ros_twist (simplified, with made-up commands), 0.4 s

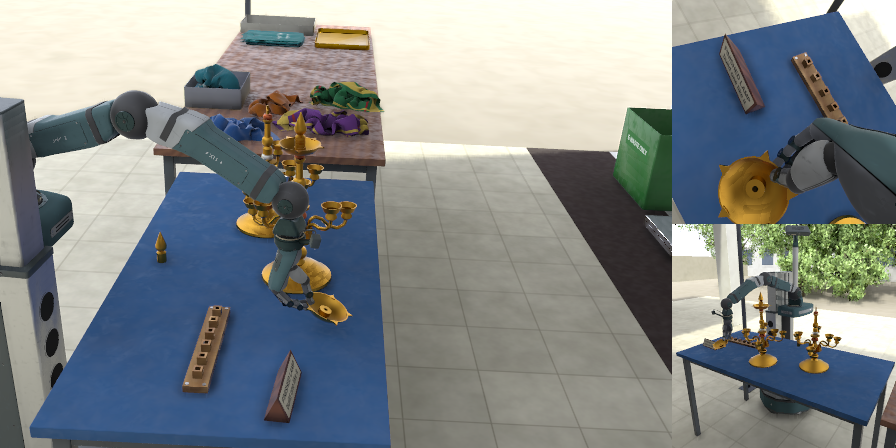R -23 -677 104, 23 -56 -79, -31 73 -61, 0, tips 15 40 124, 21 54 124, 4 52 125. Base. Camera -1385 -850 931, 90 8 -42, 11 -99 4

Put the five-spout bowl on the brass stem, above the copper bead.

twist: {linear: {x: 0.032, y: 0.071, z: 0.174}, angular: {x: -0.04, y: 0.01, z: 0.07}}
gripper: {position: 0.000}
thumb: {thumb_x: 0.000, thumb_y: 0.000, thumb_z: 0.000}
index: {index_x: 0.000, index_y: 0.000, index_z: 0.000}
middle: {middle_x: 0.000, middle_y: 0.000, middle_z: 0.000}
cmd_vel: {linear: {x: 0.000, y: 0.000}, angular: {z: 0.000}}
